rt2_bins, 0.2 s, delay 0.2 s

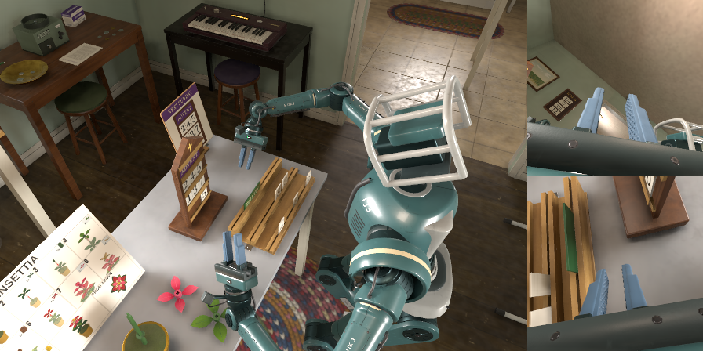R 544 -226 874, 10 57 -81, 99 -15 1, 20. L 431 222 1086, 24 -58 78, -82 30 48, 30. Base. Camera 212 730 1893, 18 -66 -73, -97 -26 0

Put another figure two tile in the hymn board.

0 93 114 134 127 128 127 209 128 128 128 128 128 128 185 128 128 128
